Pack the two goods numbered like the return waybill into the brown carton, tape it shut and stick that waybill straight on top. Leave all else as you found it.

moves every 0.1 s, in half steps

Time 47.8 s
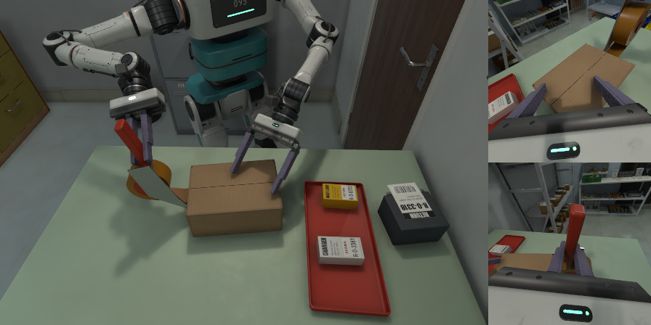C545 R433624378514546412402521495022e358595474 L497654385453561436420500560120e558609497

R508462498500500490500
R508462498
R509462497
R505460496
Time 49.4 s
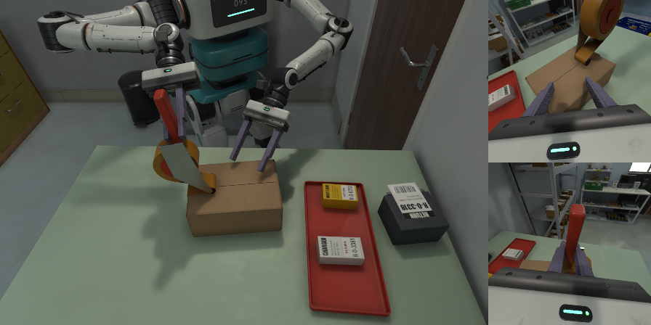C545 R458608379509545411401510495022e375575451 L491652399456555429415501553080e570608503

R574510505500500524500e597442441 L460502509481484514460
R574512505503500524500e601452449 L465504505481484514460
R574514505503498524500e603454460 L482528502487490508461
R574514505501498523500 L496546499
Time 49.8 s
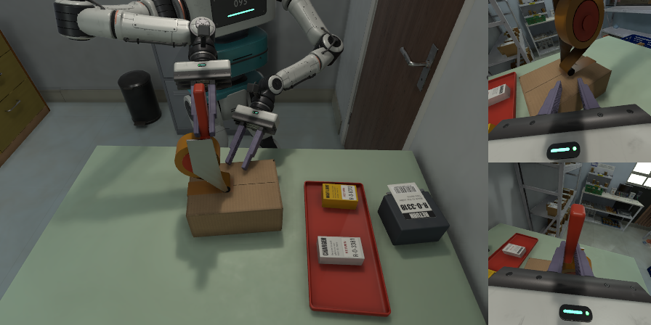C545 R475606380503545411400495495022e396563441 L485654400459543419411500545039e566624508

R574516505500500522500 L501536498
R577518502501500520500 L507538500
R578518500504500519500
R577520502502498518500
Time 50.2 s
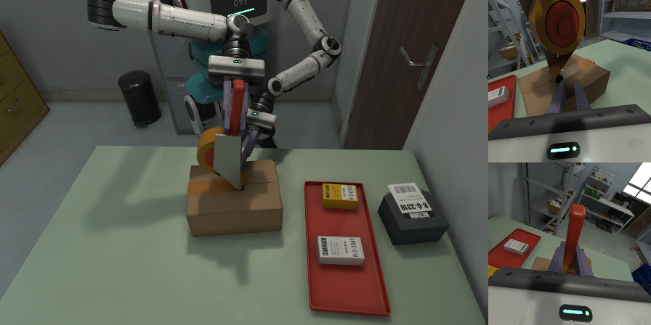C545 R491606381495544410402480495022e419557436 L484654401458540418411500546020e565627509

R577520502500498517500
R577522502502500518500
R578522500503500517500
R578524500501498516500
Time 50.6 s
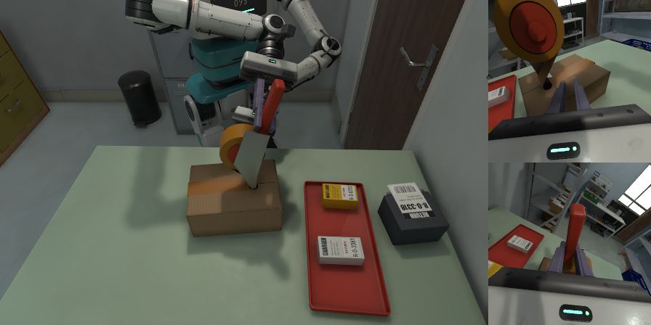C545 R507607382488542410406465496022e441557437 L484654401458540418411500546020e565627509

R578524500500498514500
R578524500501498513500
R579524501501498513500
R570524500502500511500
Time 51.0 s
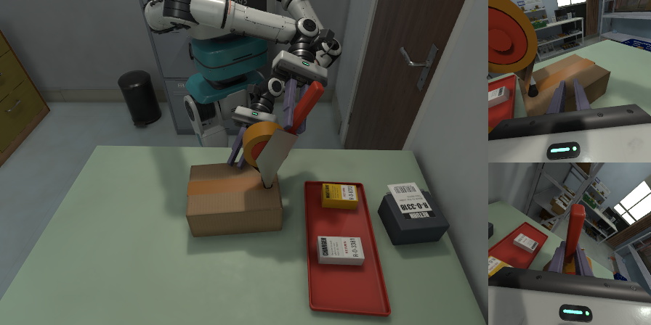C545 R524608383483539410412452496022e461560442 L484654401458540418411500546020e565627509

R543520501
R516516499502498497500
hold
hold
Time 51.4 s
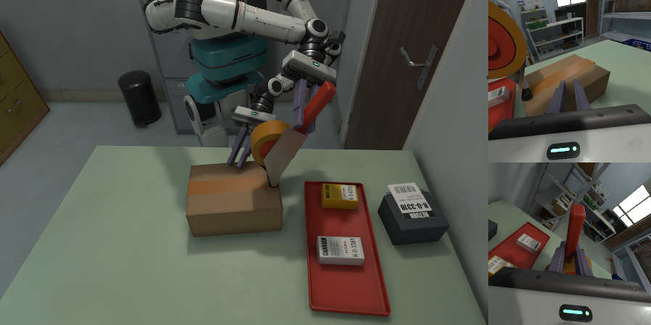C545 R527609384482539410413450495022e467562445 L484654401458540418411500546020e565627509

R516512494
R531512494502500497500
R531520497
R518530498
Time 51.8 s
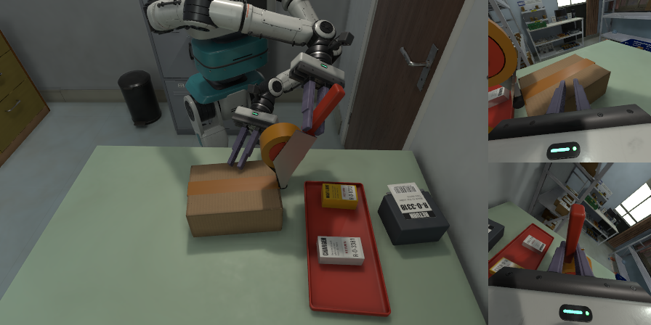C545 R533612384483540410412452495022e471565447 L485654400458539418411500546020e565627509

R492520494
R477508494
R477508494
R483514496
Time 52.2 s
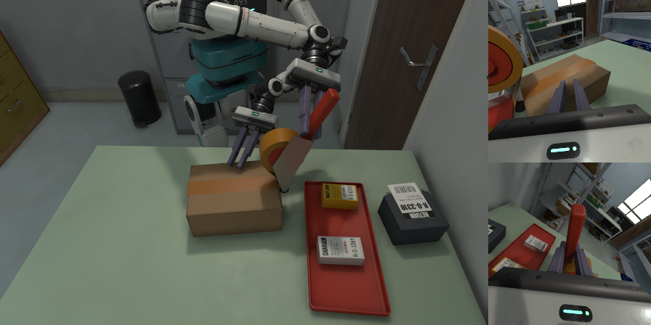C545 R531614383486541410410456494022e469565445 L485654400458539418411500546020e565627509

R489522495
R489524495
R489520495
R489518495
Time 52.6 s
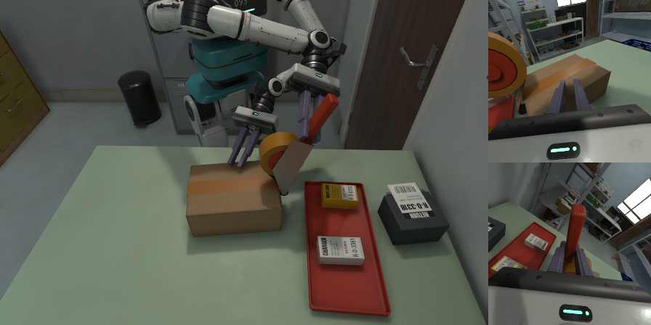C545 R531617384485540410411455495022e470567445 L485654401458540418411500546020e565627509

R490518493
R493516493
R509508494
R522494496 L507534500
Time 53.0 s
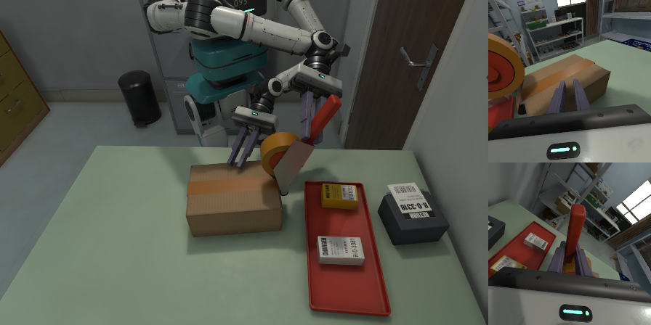C545 R533617383483540410412452495022e472568446 L484654400458540418411500546020e565627509

R514462497502500501500 L508514513
R494432498501500491500 L511490527511498495510
R471424497500500486500 L517466539
R458432498500500483500 L531448543
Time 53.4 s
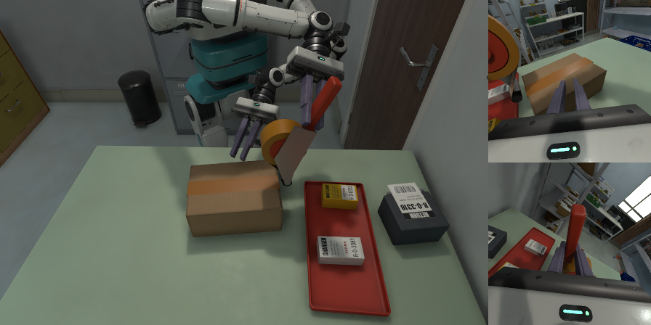C545 R530604383487542410408460494022e468561446 L487649407459544420411500545028e569625510

R443444497500500483500 L558458550e568472535
R430458495501502481500 L580468553e581470551
R414474494502502477500 L591474555e584472565
R404484494501502474500 L592474557e580464570
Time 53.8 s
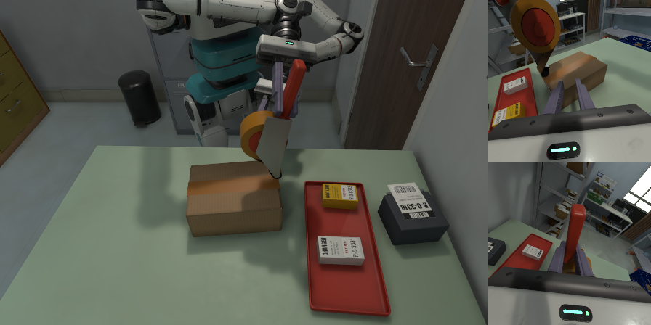C545 R514597382495545411403477494022e447553440 L505642418460544420411500545030e585620521

R399488495501502474500 L592474557e576460577
R406488495502502477500 L584474554e564460576
R443492497502500487500 L553484532e537474548
R481496499 L519496511e513488516
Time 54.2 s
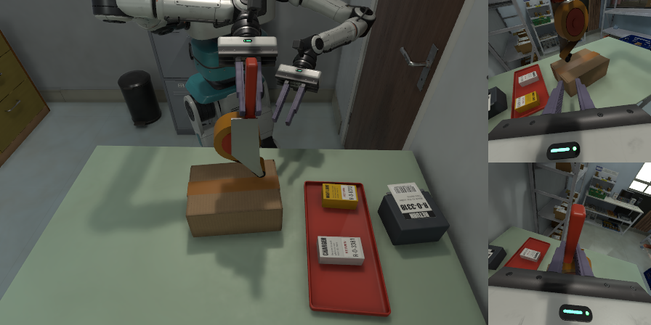C545 R498595381502546411401492494022e423553438 L519637427459544420411500545030e598612535

hold
R503500499499502502500
hold
hold
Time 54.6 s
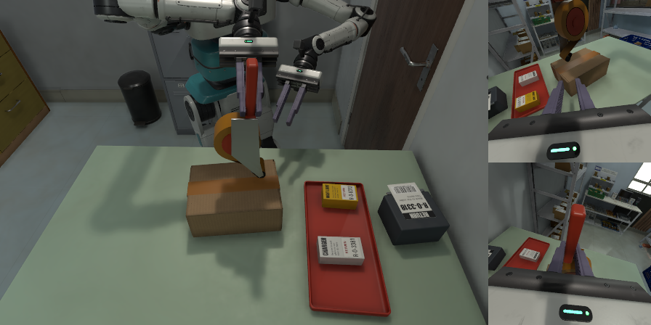C545 R498595381501546411401491495022e424553438 L519638427459544420411500545030e599612535

B502500499
B510500489
L500500500 B524499472
R498502496 L498502496 B539498456
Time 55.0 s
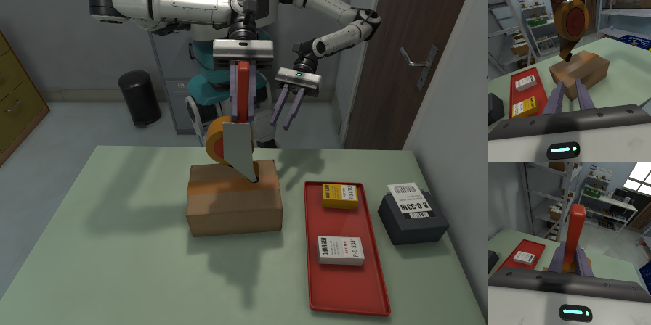C545 R492594375496546411400491500022e422553435 L515637419455544422413500550030e600612526

B548498447
R498500496499500502500 B547498447
B538499456
B524499472
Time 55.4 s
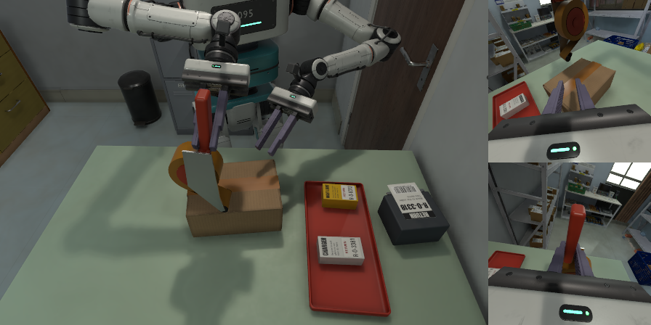C545 R474595356483545413402491515022e413553427 L504638397444545430422499562030e604612489

hold
R505496506 L504498505
hold
hold
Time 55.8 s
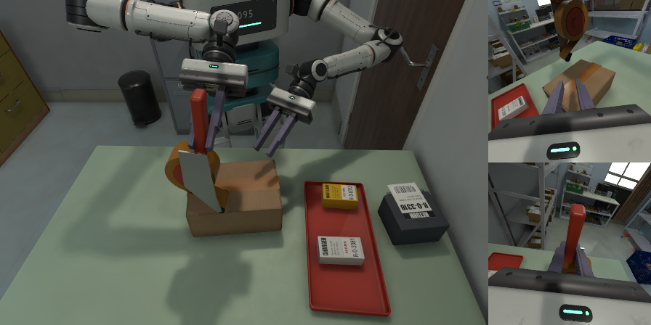C545 R474595356482545413402491515022e413553426 L504638397444544430422500563030e604612486

R498500499
hold
R499496502 L499498502
hold
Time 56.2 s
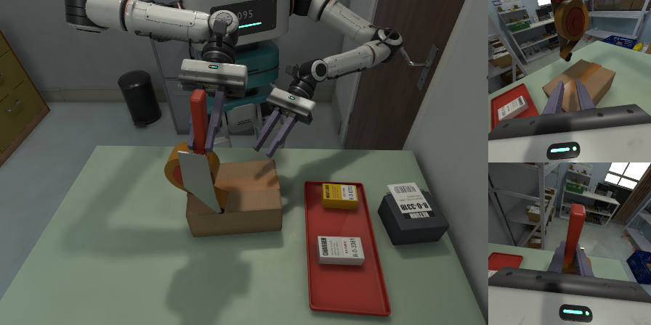C545 R474595356482545413402491515022e413553426 L504638397444544430422500563030e604612486

hold
hold
R450494519530502502500 L548502501507480522500
R402498539560502501500 L595506503514460544500
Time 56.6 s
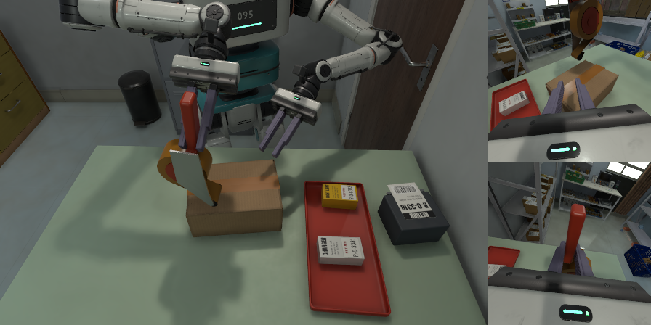C545 R467595358481559421402488515022e409553428 L511638396446541426417488554030e605615489

R391524548568498496500 L614508504513454551500
R399564547566498497500 L614508504513454551500e522544595
R411592541563498500500 L615512502515454552500e512540588
R421602540562498499500 L614510501515452552500e494554586
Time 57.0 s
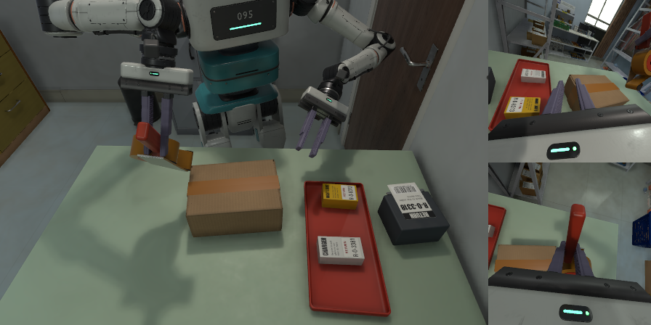C545 R446610368484589458401486506022e393558433 L536640397460532414416450520030e610625510

R431606540558498497500 L615510502513452551500e477564582
R438608537555498494500 L617512503515452549500e475552571
R444610534555496494500 L619516504516452550500e480536557
R450610531555496494500 L618514506515452552500e483526546
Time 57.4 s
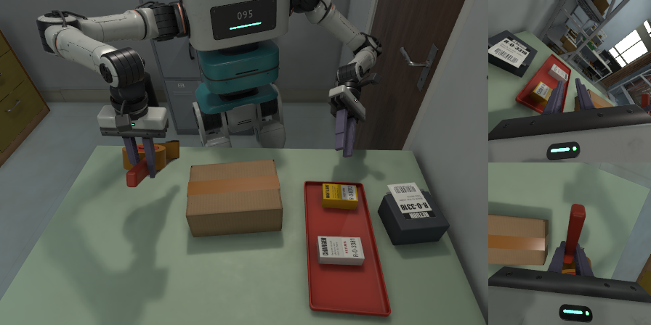C545 R433634376490599499401490499022e388568432 L561642398480532407440422486030e607635526

R456612528552498495500 L616514505513452551500e483524535
R463612528551498494500 L616516505515452549500e484520523
R471612524549496493500 L612516507515454549500
R479610520546496493500 L608518506515456549500
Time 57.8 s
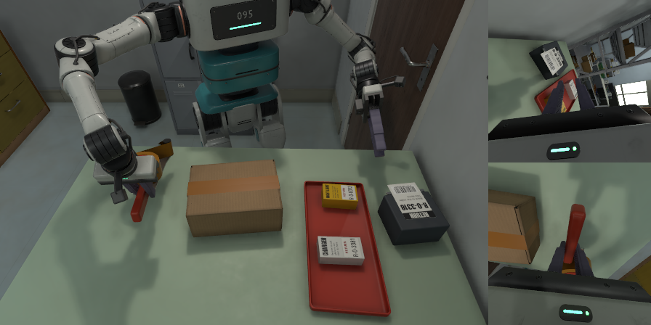C545 R425659381496593536400498494022e395580425 L586646399500538408482409462030e604639532

R486602513531498497500 L586538499513464538500
R494590505513500499500 L560560491509476526500e480520494
R497570501 L532572486504486512500e479522492
R497552501502500501524 L511572481
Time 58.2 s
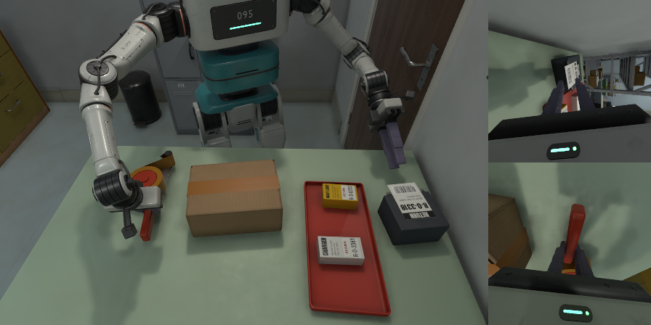C545 R424678382497590544400500493022e405593421 L597659397507544411504410456030e600643531

R499528502 L500548486
L501516496
R500498500
hold
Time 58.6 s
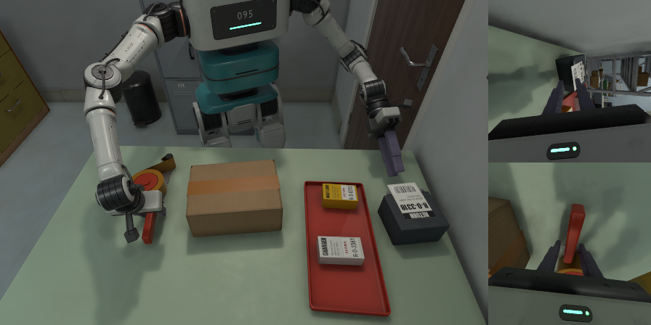C545 R424680382497589545400500493046e407596420 L597663396507544410503410456030e598645530

hold
hold
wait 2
L502506480
L503510461500502500500
